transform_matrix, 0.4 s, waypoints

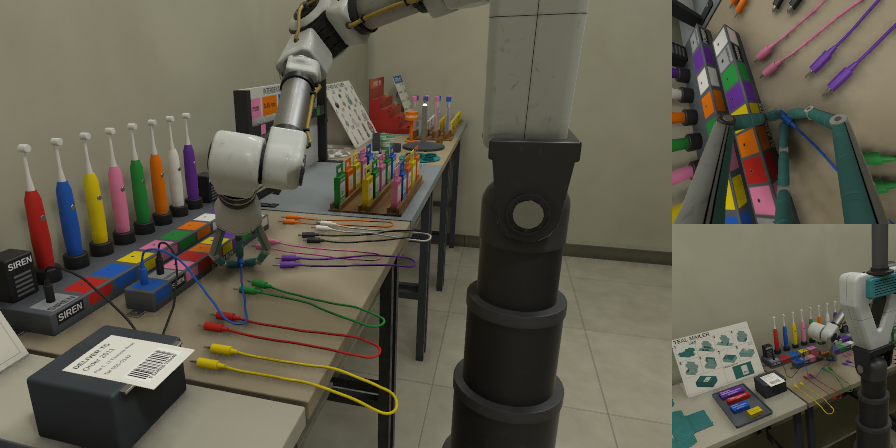R 496 -198 15, 31 -54 -79, -39 68 -62, 12, tips 0 -11 200, 12 6 200, -11 6 200. Base. Camera 45 644 391, 28 -91 -31, -96 -29 -1
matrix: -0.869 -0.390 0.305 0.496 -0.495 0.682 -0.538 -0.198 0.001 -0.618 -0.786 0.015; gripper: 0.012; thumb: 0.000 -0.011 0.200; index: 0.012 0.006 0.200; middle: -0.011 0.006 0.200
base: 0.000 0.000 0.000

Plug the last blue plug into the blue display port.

matrix: -0.868 -0.389 0.308 0.496 -0.497 0.682 -0.536 -0.198 -0.001 -0.619 -0.786 0.019; gripper: 0.009; thumb: 0.000 -0.012 0.199; index: 0.009 0.006 0.200; middle: -0.009 0.006 0.199
base: 0.000 -0.001 0.000
